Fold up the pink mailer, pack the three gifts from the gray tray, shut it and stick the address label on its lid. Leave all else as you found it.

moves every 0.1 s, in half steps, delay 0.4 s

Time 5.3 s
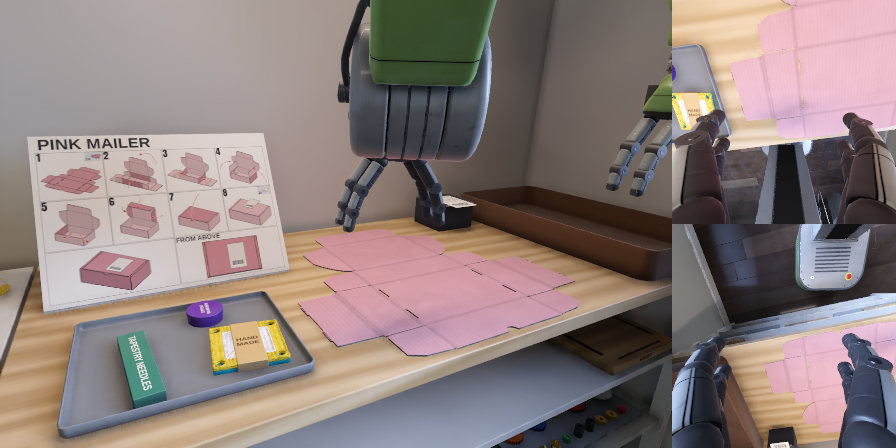C517 R620526404500600500405500469126t518426647i518574647m482574647r482426647e606491334 L523544409500600500595500531126t518574647i518426647m482426647r482574647e516498335

R500498497 L500498497
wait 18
B499497501
B497489505
B495478510
B493467514
B491457517
L512498501 B489450520
R507502500 B488446523
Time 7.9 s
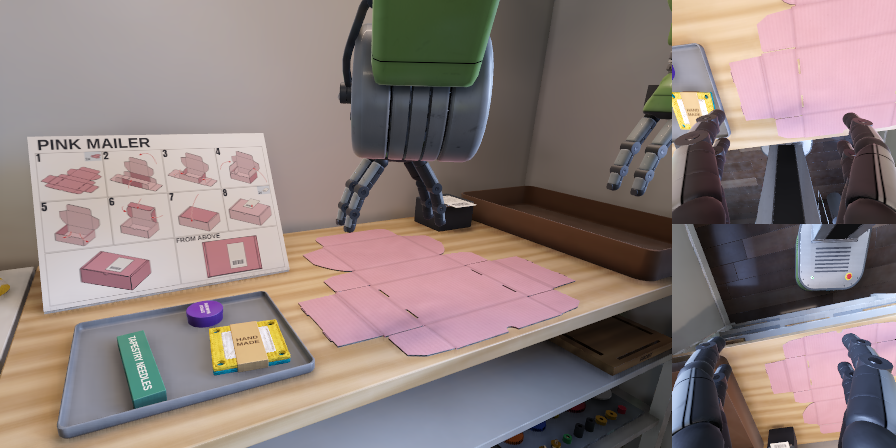C517 R621526405501600500405500468126t518426647i518574647m482574647r482426647e610491334 L524544409500600500595500532126t518574647i518426647m482426647r482574647e520498334

B488445524
B488445523
B489448522
B490453520
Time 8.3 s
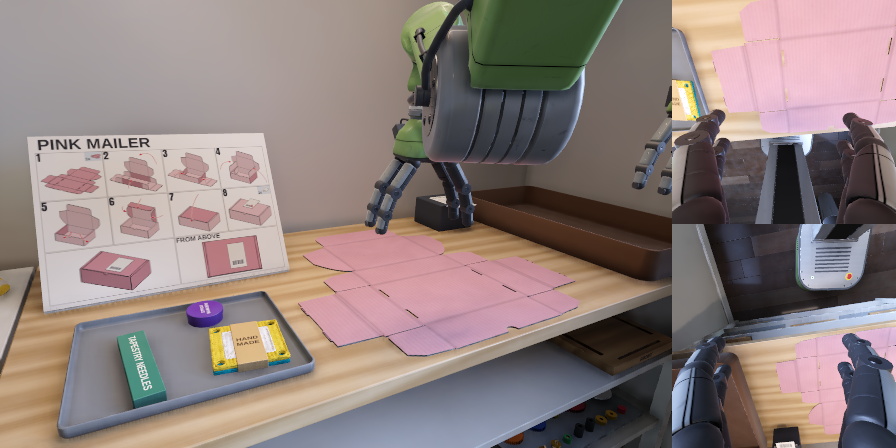C517 R634526409500600500407500464126t518426647i518574647m482574647r482426647e624491338 L537544409500600500593500536126t518574647i518426647m482426647r482574647e534498334

B491460517
B493469513
B495479509
B498491504
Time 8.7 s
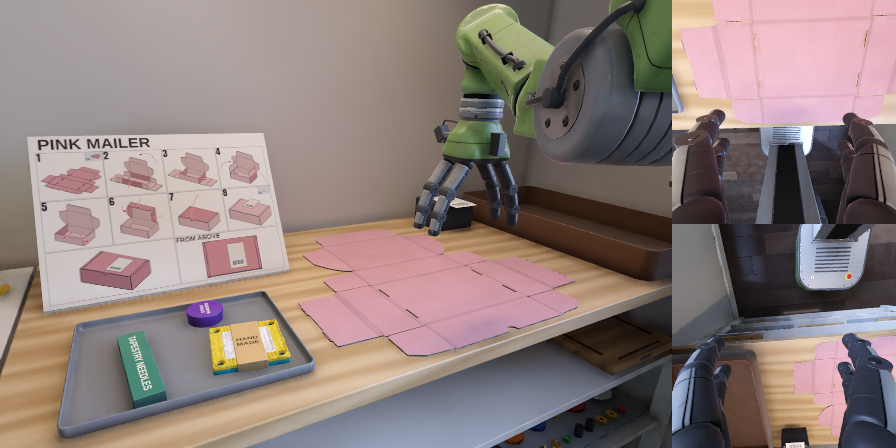C517 R652526416500600500410500457126t518426647i518574647m482574647r482426647e646491345 L555544409500600500590500543126t518574647i518426647m482426647r482574647e556498334

hold
hold
hold
hold
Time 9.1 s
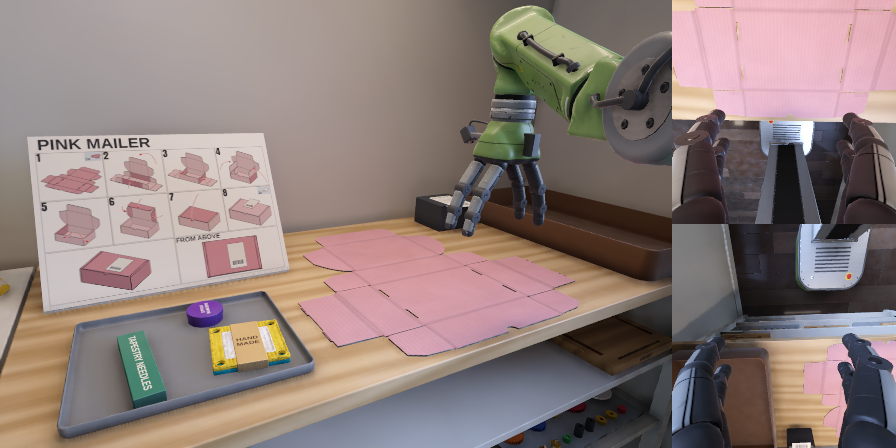C517 R662526422500600500411499454126t518426647i518574647m482574647r482426647e659491349 L565544410500600500589501546126t518574647i518426647m482426647r482574647e569498335

hold
hold
hold
hold
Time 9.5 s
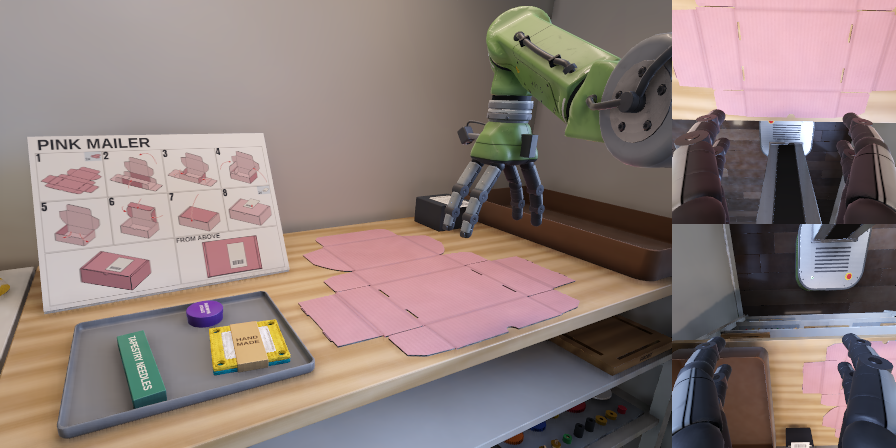C517 R660526421500600500412500453126t518426647i518574647m482574647r482426647e659491350 L563544410500600500588500547126t518574647i518426647m482426647r482574647e569498335

hold
R507498515503480482500t500502500i500499500m500499500r500501500e501496508 L468496516505504516500t500498500i500502500m500502500r500498500
R520500537506460465500t500507500i500493500m500493500r500507500e502492514 L444490536514508532500t500493500i500507500m500507500r500493500
R527498547506454458500t500512500i500488500m500488500r500512500e501492518 L436484547516510539500t500488500i500512500m500512500r500488500
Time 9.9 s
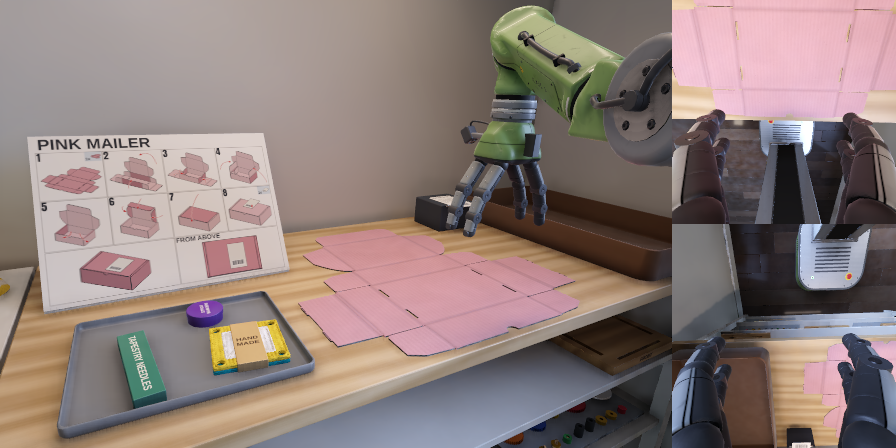C517 R661526422500600500412500453126t518426647i518574647m482574647r482426647e659491350 L565544410500600500589500546126t518574647i518426647m482426647r482574647e570498335

R534490555507454453500t500511500i500489500m500489500r500511500 L428478551516510542500t500489500i500511500m500511500r500489500
R551472577510450443500t500508499i500490499m500490499r500510499 L394460561521508553500t500492500i500511500m500511500r500489500
R562452598512446429500t500505500i500489500m500489500r500511500 L358438572526508563500t500494500i500511500m500511500r500489500
R554428616512442419500t500505500i500489500m500489500r500511500 L345412577528510570500t500495500i500511500m500511500r500489500
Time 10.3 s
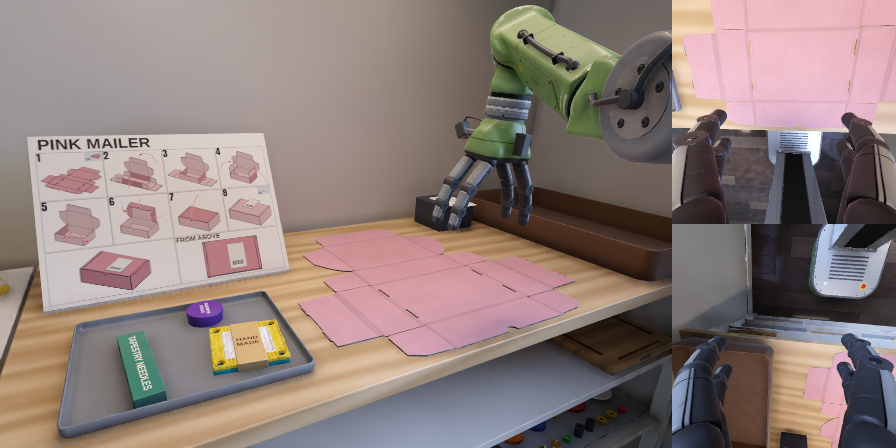C517 R663526425512599503420512441126t518429647i518571647m482571647r482429647e659490351 L558543414489599504589508544126t518571647i518429647m482429647r482571647e570498337

R534408626513438415500t500506500i500488500m500488500r500512500 L347394577526512573500t500495500i500511500m500511500r500489500
R503392631511436414500t500507500i500489496m500489496r500511496 L366380575524514575500t500493500i500511496m500511496r500489496
R476380631511438414500t500508500i500488491m500488491r500512491 L387370573523520574500t500492499i500511491m500511491r500489491
R451372628511440411500t500508500i500487485m500487485r500513485 L412364572518524573500t500491500i500512486m500512486r500488486
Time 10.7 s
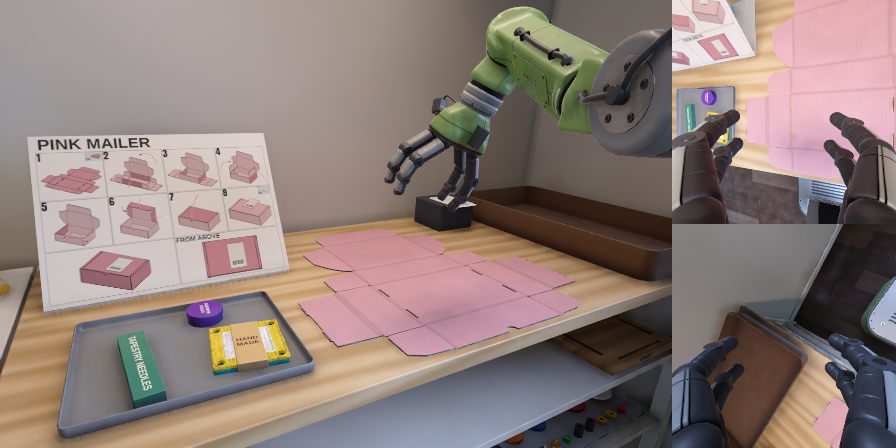C517 R675521443548585520458542419098t518442647i518556647m482556647r482444647e658490358 L534534428453586519584536541098t518558647i518444647m482444647r482556647e569497341

R434370620511442411500t500509496i500489488m500489488r500511488 L435364572515528571500t500491496i500512488m500512488r500488488
R416376612509446410500t500509492i500490493m500490493r500510493 L460368572512532568500t500491492i500511492m500511492r500489492
R397384603509448410500t500509489i500491498m500491498r500509498 L481376573508536568500t500491489i500510497m500510497r500490497
R373398593506448410500t500512488i500496499m500496499r500504499 L502390576503538564500t500489488i500506499m500506499r500494499
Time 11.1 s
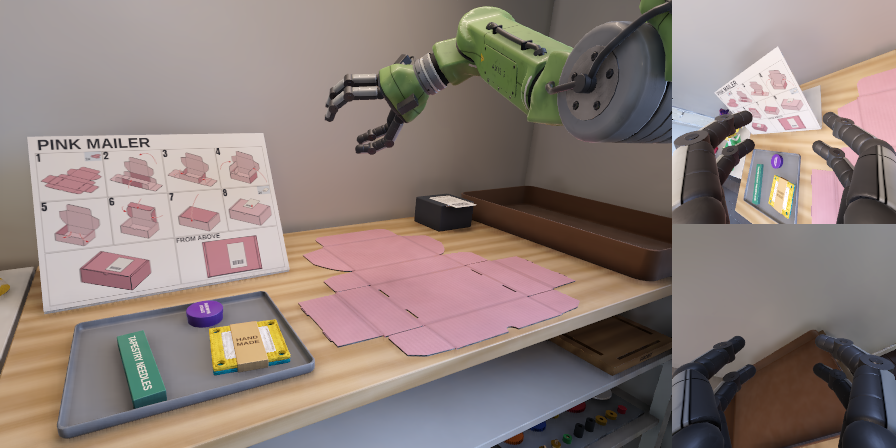C517 R677497473573543554529552420074t518450647i518540643m482540643r482460643e654491368 L503509446420547537560568542074t518550647i518459643m482459643r482541643e565495347

R352414580505448409500t500510492i500496500m500496500r500504500 L516404573497540562500t500490492
R332434568506448408500t500508496i500498500m500498500r500502500 L513422564491540560500t500492496
R318456553505448409500t500497502i500499500m500499500r500501500 L501444553486538557500t500503502i500501500m500501500r500499500
R308482535503446408500t500502498i500493497m500493497r500507497 L494468542481538553500t500498499i500507498m500507498r500493498
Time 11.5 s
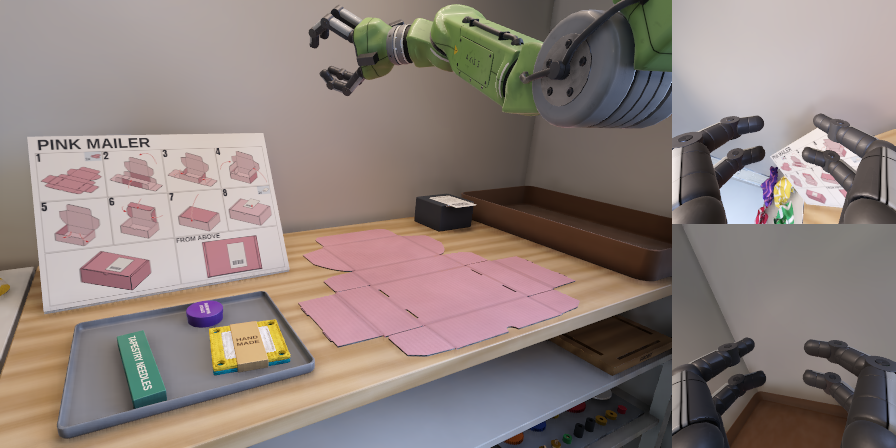C517 R655467502553489584585511448045t518464637i518525631m482525631r482475631e649490379 L493476465420498560525590536045t518535637i518475631m482475631r482525631e560491354

R305506523503446408500t500503499i500499500m500499500r500501500 L492488534475538551500t500496499i500501500m500501500r500499500
R325534513500448408500t500506497i500497499m500497499r500503499 L494506525469538546500t500494497i500503499m500503499r500497499e454464506
R355556508500450408500t500504500i500503501m500503501r500497501 L497522518465538544500t500497500i500497501m500497501r500503501e455458504
R395580505497454409500 L509544509460540540500e456460503
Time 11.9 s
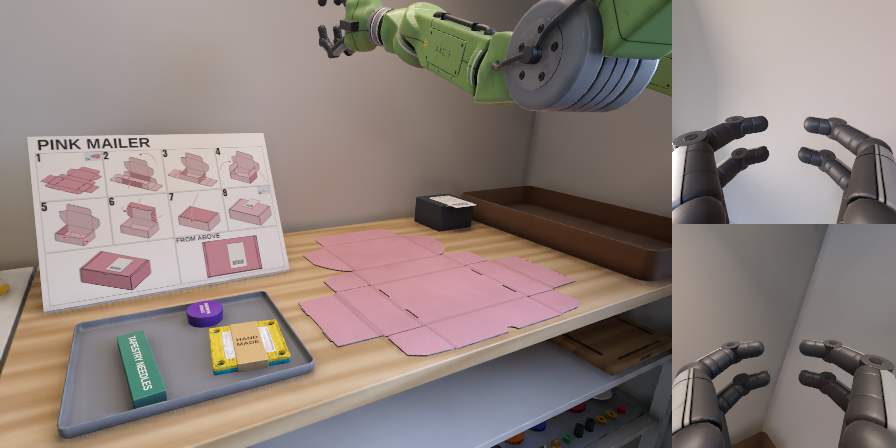C517 R622454515510467594588459476035t518472632i518523631m482523631r482477631e645488386 L495462478442476578497596527035t518528632i518476630m482476630r482523630e555489357

R423598501495456409500 L518566503456542537500e459464505
R445612490492454410500 L523584489449542532500e462462504
R461622476489452410500 L523602475442542529500
R475626459488448412500 L520616455435540524500
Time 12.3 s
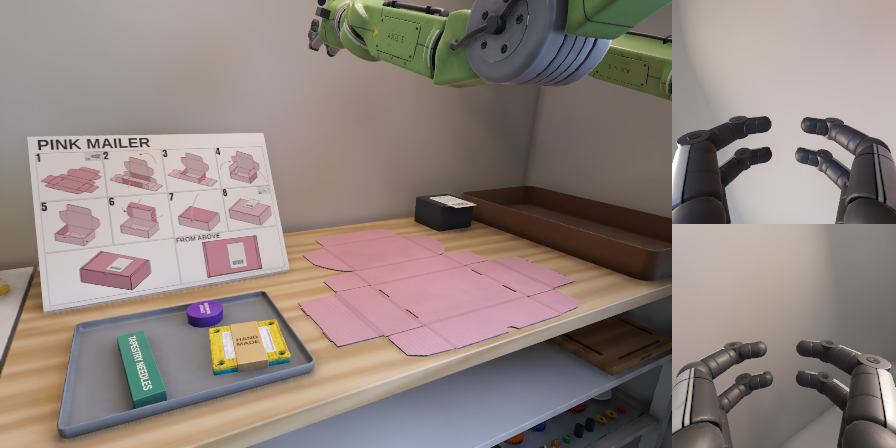C517 R582461519456477587547412500028t518476630i518520630m482520630r482480630e641486394 L494463486474481595468594510028t518524630i518479630m482479630r482520630e546482357

R492628447485446412500 L516624437429538522500
R510620433484444414500e483448540 L515626419423536521500
R525608422483440415500 L514620403419532520500
R540592415480438419500 L511606389417528521500
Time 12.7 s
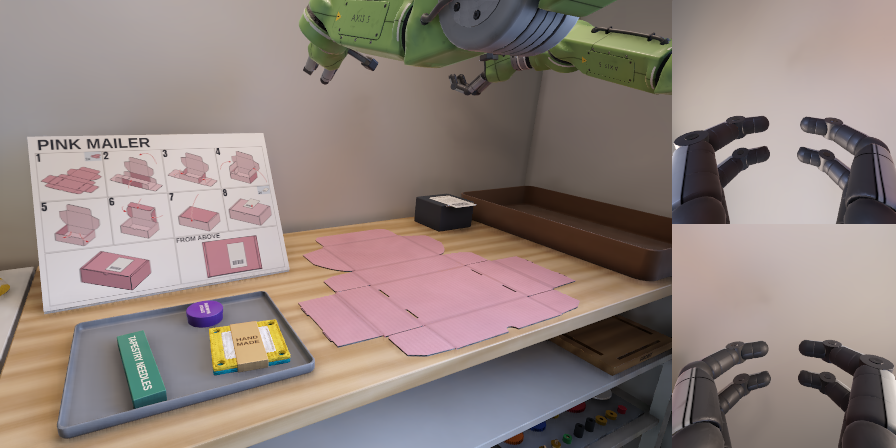C517 R567486516429520567480402508029t518477631i518523630m482523630r482477630e640482402 L500482485504515599446584490030t518523631i518477631m482477631r482523630e539476357

R548572414479440423500 L508588384419526523500
R547546425483448435500 L504560399430520521500
R543526442485458449500 L500536416443514517500
R539512450486462455500 L497522426450512518500
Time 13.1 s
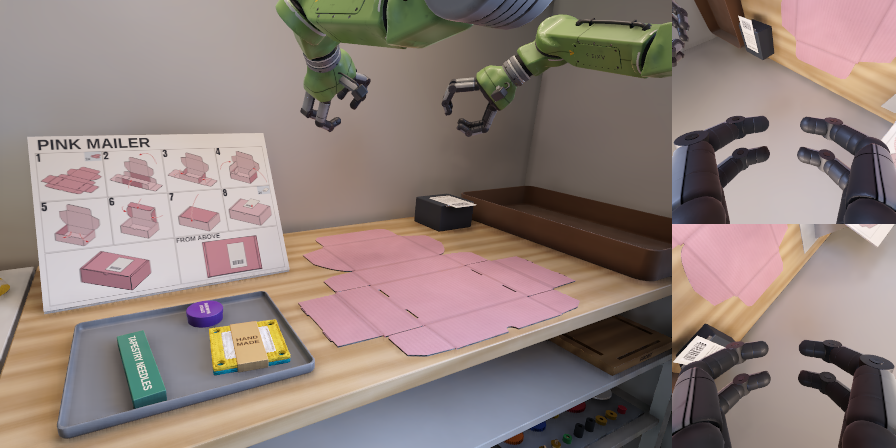C517 R569517499440575529420440491029t518477631i518523630m482523630r482477630e636471410 L504514465522571567427558463030t518523631i518477631m482477631r482523631e535468359

R537506453488464459500 L497512433454512519500
R524500471492478474500 L497504456471508513500
R511498488495492489500
hold
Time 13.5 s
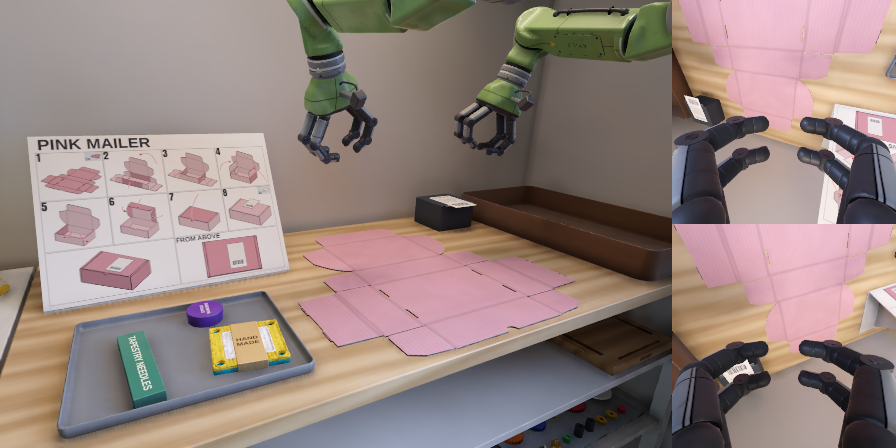C517 R579527485469595505410473467029t518477631i518523630m482523630r482477630e631466412 L504526446517594529417530454030t518523631i518477631m482477631r482523631e536464362

hold
hold
hold
R502498494 L504498495
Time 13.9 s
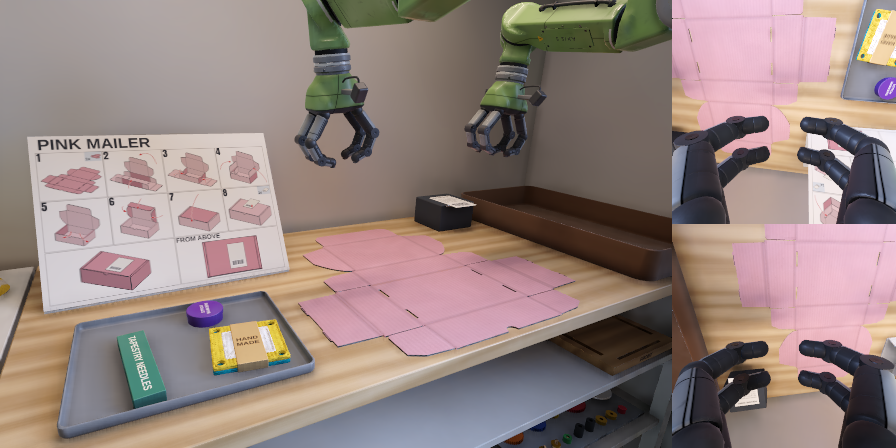C517 R584528479489599496412488453029t518477631i518523630m482523630r482477630e628462413 L503528436510599508412513454030t518523631i518477631m482477631r482523631e537461364

R503498492 L505496494
hold
hold
hold
hold
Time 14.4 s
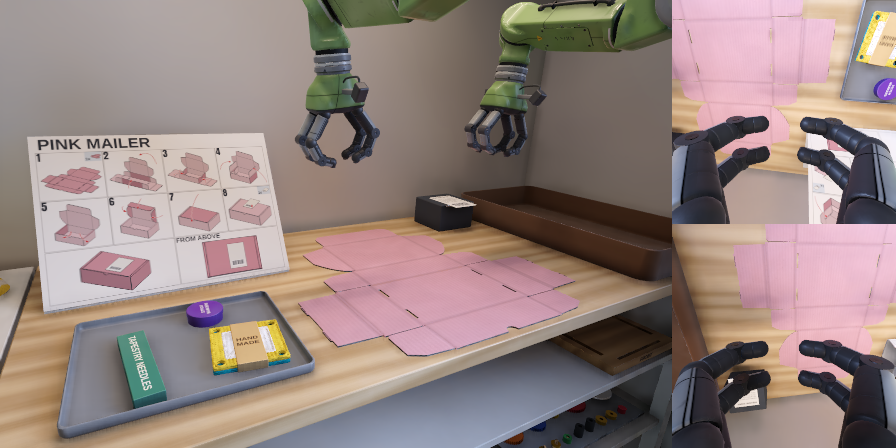C517 R584528479489599496412488453029t518477631i518523630m482523630r482477630e628462413 L503528436510599507412512454030t518523631i518477631m482477631r482523631e537461365

R501500498e498500506 L501500498e496494505
R502508497e498510506 L502508497e497504508
R502520497e498520506 L501520496e498518506
R502532497e498526503 L501534496e496528505
R501538498e496530505 L502540497e496530505
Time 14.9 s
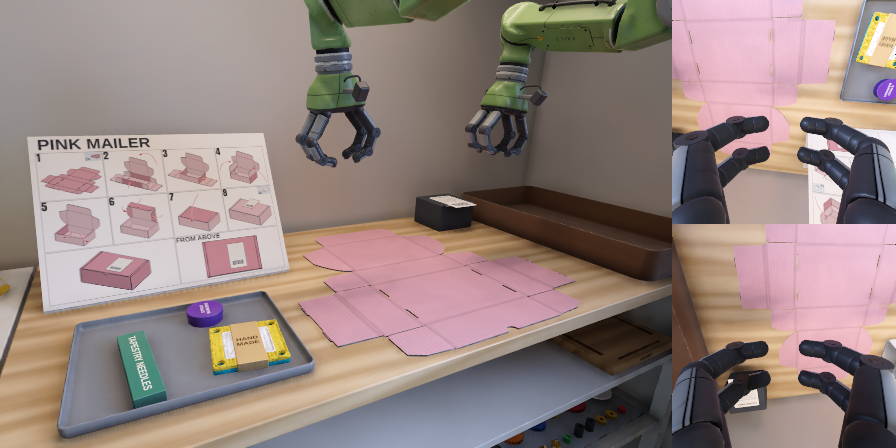C517 R585528479489599496412488453029t518477631i518523630m482523630r482477630e628462412 L504528436510599507412512454030t518523631i518477631m482477631r482523631e537461364

R500538497e496530505 L502536497e496532505
R501532496e498530503 L502530497e496532505
R502528497e498530503 L501528498e496530505
R502532497e499532504 L502532497e496530505
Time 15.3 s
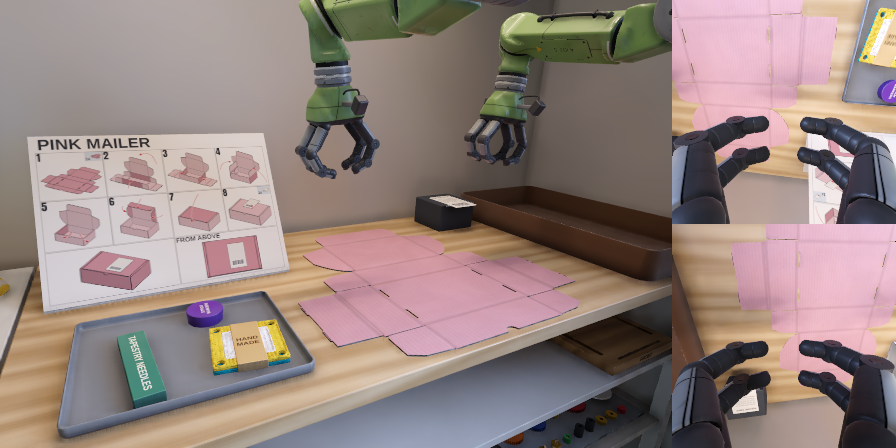C517 R585535479489599496412488453029t518477631i518523630m482523630r482477630e628469413 L503535436510599507412512454030t518523631i518477631m482477631r482523631e537466364

R502530497e498530506 L502530497e496530505
R502530497e499528504 L502530497e496530505
R501528498e499526504 L501528498e496528505
R501530498e496528505 L502530497e496528505
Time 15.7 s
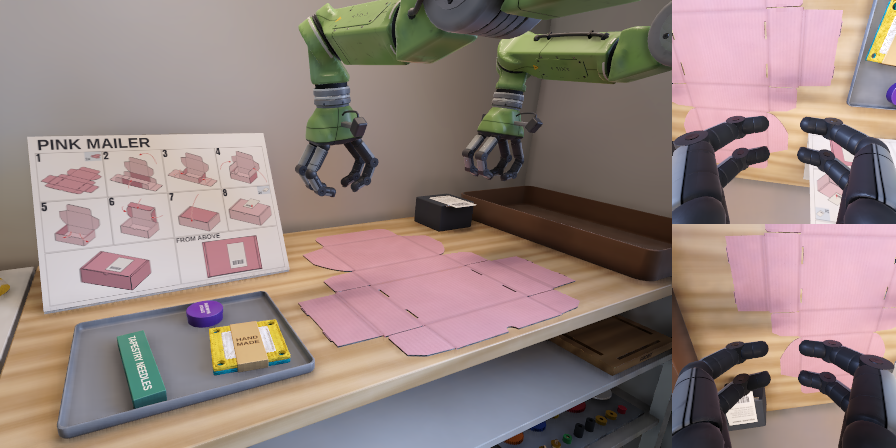C517 R585542479489599496412488453029t518477631i518523630m482523630r482477630e628474412 L503542436510599507412512454030t518523631i518477631m482477631r482523631e537472364

R502528497e498528503 L502528497e496530505
R502530497e498528503 L502530497e496530505
R502528497e498528503 L502528497e496528505
R502528497e498528503 L502528497e496528505
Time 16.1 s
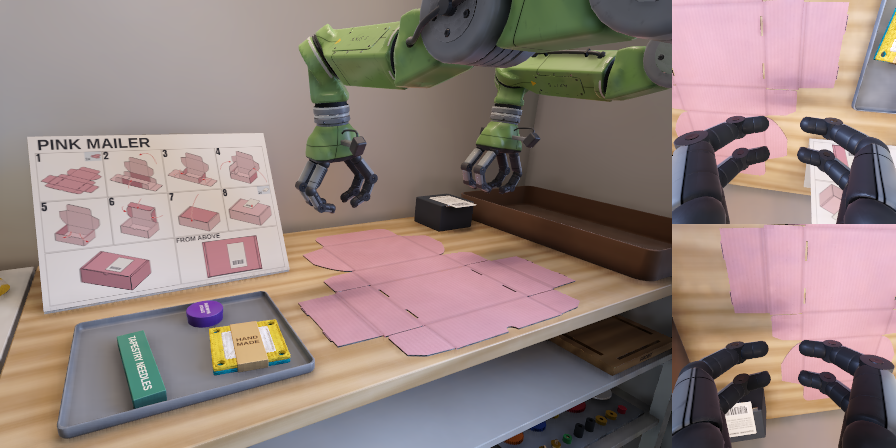C517 R585549479489599496412488453029t518477631i518523630m482523630r482477630e628481413 L503549436510599507412512454030t518523631i518477631m482477631r482523631e537479364

R500526497e498526503 L501526498e496526505
R500526497e496526505 L501526498e496526505
R501528498e498528503 L502530497e496528505
R502530497e499530504 L502530497e496530505
